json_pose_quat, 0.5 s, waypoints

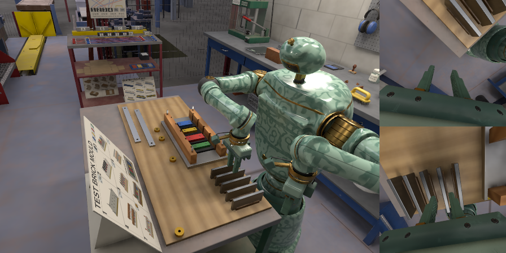R 424 96 956, 0 0 -100, 0 -100 0, 28. L 387 335 994, 0 0 -100, -87 -49 0, 38. Base. Camera 870 644 1564, -36 -76 -54, -92 39 5
{"right": {"position": [0.424, 0.096, 0.956], "rotation": [0.001, 1.000, 0.002, 0.002], "gripper": 0.028}, "left": {"position": [0.387, 0.335, 0.994], "rotation": [0.001, 0.863, -0.505, -0.001], "gripper": 0.038}, "base": [0.000, 0.000, 0.000]}

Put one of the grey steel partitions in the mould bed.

{"right": {"position": [0.424, 0.093, 0.914], "rotation": [0.001, 1.000, -0.002, 0.002]}, "left": {"position": [0.387, 0.334, 0.994]}}
